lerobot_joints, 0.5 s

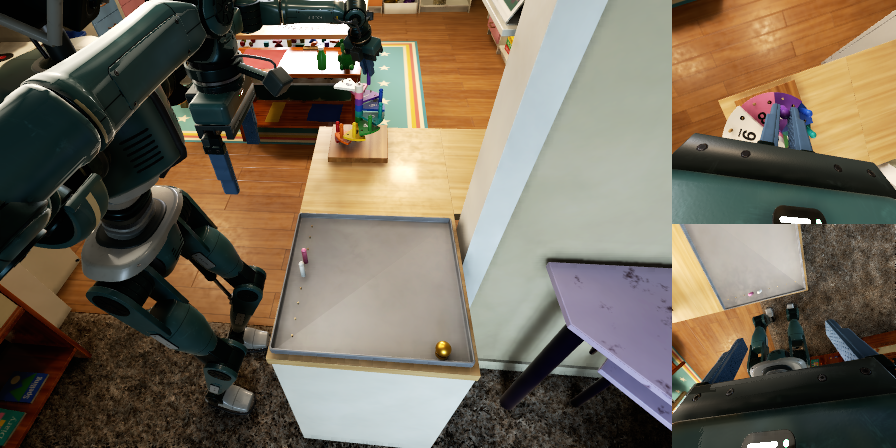R joints 129 38 -94 114 -53 96 -103, 332 -120 469, 0 0 -100, 0 -100 0, 110. L joints 91 72 -95 67 -106 74 56, 498 633 261, 19 31 -93, 85 -52 0, 12. Torso joints 456. Base. Camera 531 -546 801, -10 67 -74, 99 10 -4
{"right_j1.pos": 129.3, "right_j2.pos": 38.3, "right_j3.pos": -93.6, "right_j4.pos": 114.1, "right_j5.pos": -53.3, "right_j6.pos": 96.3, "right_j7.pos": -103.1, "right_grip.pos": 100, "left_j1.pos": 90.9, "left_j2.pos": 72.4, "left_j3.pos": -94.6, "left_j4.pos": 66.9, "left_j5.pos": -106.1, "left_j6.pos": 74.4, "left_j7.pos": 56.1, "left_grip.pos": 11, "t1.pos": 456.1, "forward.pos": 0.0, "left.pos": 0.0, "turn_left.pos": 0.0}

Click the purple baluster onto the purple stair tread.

{"right_j1.pos": 129.3, "right_j2.pos": 38.3, "right_j3.pos": -93.6, "right_j4.pos": 114.0, "right_j5.pos": -53.3, "right_j6.pos": 96.3, "right_j7.pos": -103.1, "right_grip.pos": 100, "left_j1.pos": 89.5, "left_j2.pos": 71.0, "left_j3.pos": -94.9, "left_j4.pos": 64.3, "left_j5.pos": -106.2, "left_j6.pos": 72.7, "left_j7.pos": 56.8, "left_grip.pos": 0, "t1.pos": 456.1, "forward.pos": 0.0, "left.pos": -0.1, "turn_left.pos": 0.0}
